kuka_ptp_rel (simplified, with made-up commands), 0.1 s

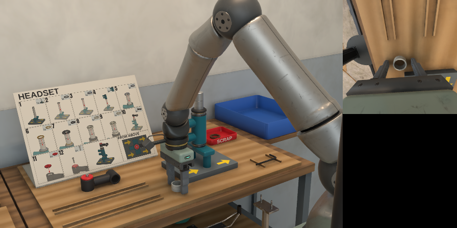R joints -28 35 -18 112 18 37 89, 504 111 26, -1 0 -100, 100 0 -1, 62. Torso joints 475. Camera -395 664 581, 82 -49 -30, -52 -85 -3

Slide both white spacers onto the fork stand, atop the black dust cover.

GRIP(24.7)
